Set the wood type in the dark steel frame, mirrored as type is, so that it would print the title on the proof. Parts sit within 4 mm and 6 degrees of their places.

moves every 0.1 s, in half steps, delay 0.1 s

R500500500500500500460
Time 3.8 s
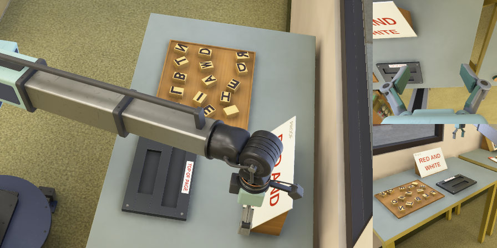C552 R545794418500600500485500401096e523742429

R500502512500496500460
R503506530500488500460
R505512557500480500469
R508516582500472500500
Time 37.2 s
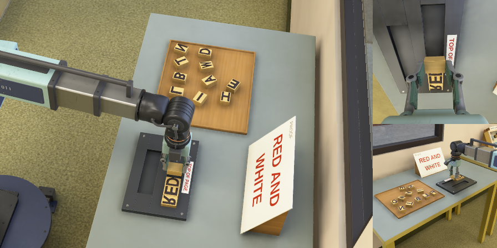C552 R506846484500600500599500486041e482788489

R500522500500502500500
R500530500
R498528499
R499526497
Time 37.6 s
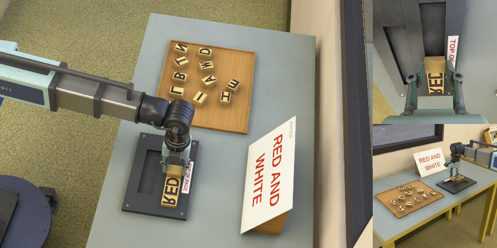C552 R506850483500600500599500486041e482792489

R499522497
R499518497
R499510497500500500513
hold
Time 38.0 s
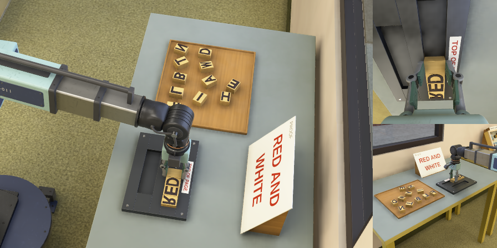C552 R506854483500600500599500486041e482795489

R500502500
hold
R500498500
R500484500
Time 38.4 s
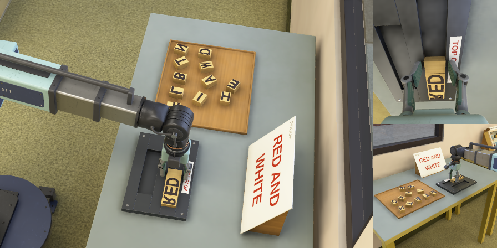C552 R506854483500600500599500486054e482795489

R501466503
R504454517500506500500
R511450535500516500500
R517460560500532500500
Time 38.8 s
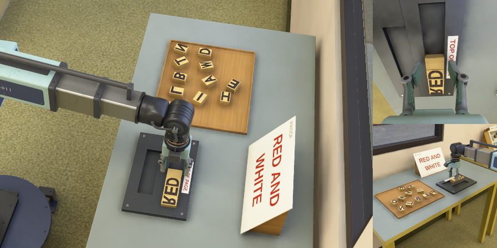C552 R507848484500600500599500484054e482791489

R524472580500546500500
R527486594500560500500
R529494598500570500500
R529498598500576500500
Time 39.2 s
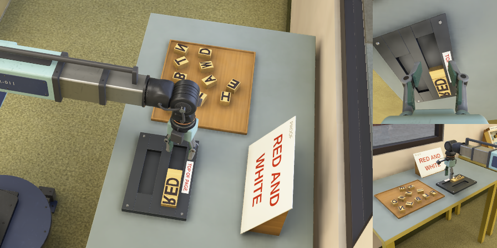C552 R511843500500600500588500452054e487786503

R529500598500580500500
R528500599502580501500
R528500599502580501500
R527500598500580500500
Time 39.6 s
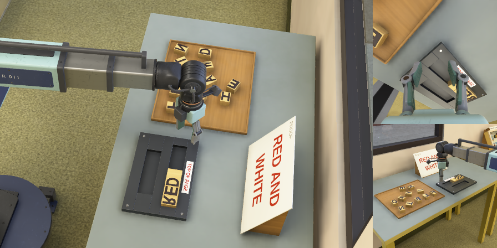C552 R516843515500600500562500421054e490786514

R529500598500580500500
R529500598501580498500
R529500598501580498500
R527500598501580498500
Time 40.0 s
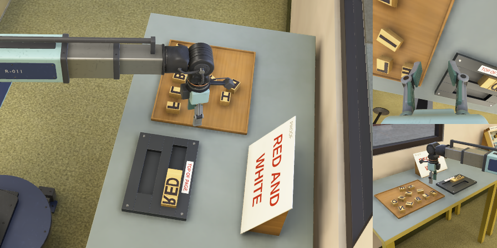C552 R521843531500600500519500402054e495786528

R528500599500580500500
R528500599502580501500
R529502598502580501500
R528504597500580500500
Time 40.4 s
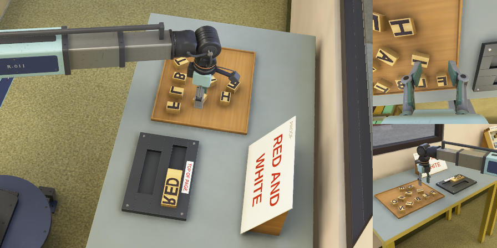C552 R526843548500600500472500404054e500786543

R528506597500578500500
R528510599501574498500
R529512595501566498500
R524512580501554498500
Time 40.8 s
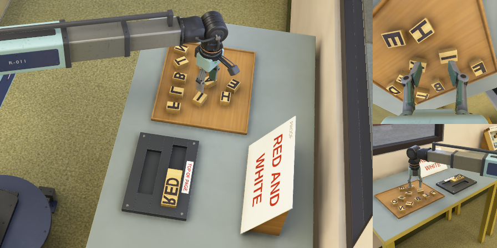C552 R531845565500600500433500426054e506787557

R517510560500540500500
R510508534502524501500
hold
hold
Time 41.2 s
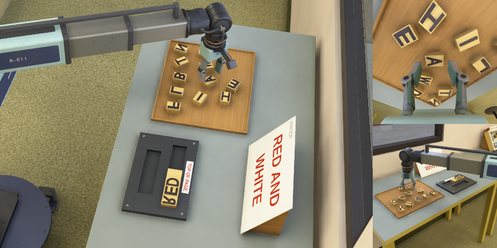C552 R533846575500600500418500443054e510789568

hold
R498514499500498500500
R498528499
R498536499
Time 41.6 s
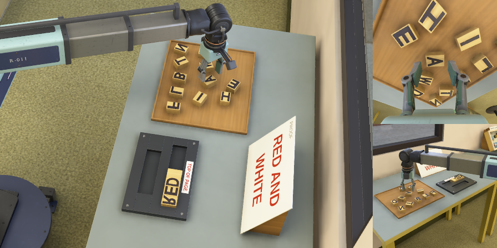C552 R533848575500600500418500443054e510790567

R500534500500498500500
R500524500
R500516500500498500472
hold
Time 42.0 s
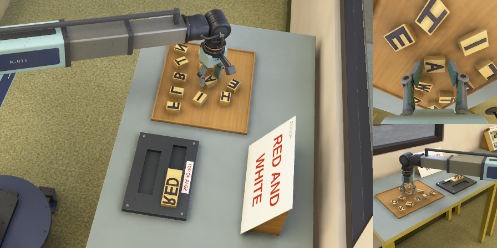C552 R533853575499600500418500442054e510795567

hold
hold
hold
hold
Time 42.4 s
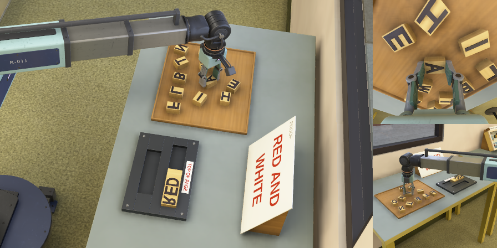C552 R533853575499600500419500442041e510795567

R500498500
R500484500
R499466497
R497450486500492500500
R492444471500482500500
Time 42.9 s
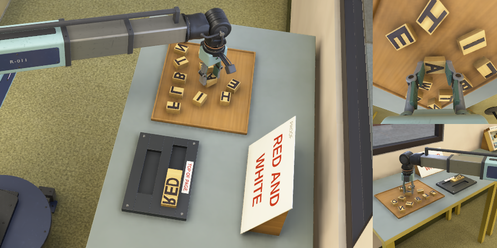C552 R533850575500600500419500442041e510793567

R484450446500466500500
R476464424500450500500
R472478408500434500500
R469490401500422500500
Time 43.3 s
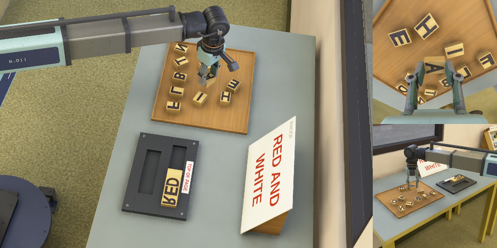C552 R530842563500600500437500422041e506785557

R470496400500416500500
R470500400500412500500
R470500400498412499500
R470500400498412499500
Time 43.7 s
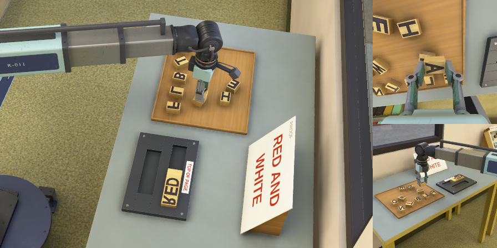C552 R525841548500600501476501403041e501784545

R470500400500412500500
R468500399500412500500
R468500399500412500500
R468500399498412499500
